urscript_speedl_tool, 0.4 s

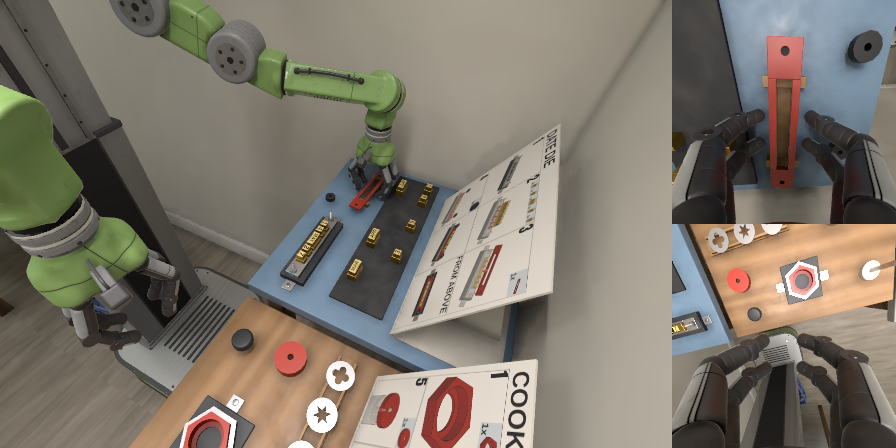R -237 374 199, 5 100 1, -64 4 -77, 30, tips 18 -23 147, 18 22 146, -18 22 146, -18 -23 147. L 105 545 664, 0 100 0, -85 0 53, 44, tips 18 30 147, 18 -30 147, -18 -30 147, -18 30 147. Base. Camera 566, 1 72 69, 100 -2 0

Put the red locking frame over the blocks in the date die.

speedl(in_tool([0.000, 0.000, 0.000, 0.00, 0.00, 0.00]), a=5) # right
rq_move(195) # right
set_thumb([0.000, 0.000, 0.000]) # right
set_index([0.000, 0.000, 0.000]) # right
set_middle([0.000, 0.000, 0.000]) # right
set_ring([0.000, 0.000, 0.000]) # right
speedl(in_tool([0.000, 0.000, 0.000, 0.00, 0.00, 0.00]), a=5) # left
rq_move(185) # left
set_thumb([0.000, -0.014, 0.000]) # left
set_index([0.000, 0.012, 0.000]) # left
set_middle([0.000, 0.013, 0.000]) # left
set_ring([0.000, -0.015, 0.000]) # left
set_base([0.000, 0.000, 0.000])
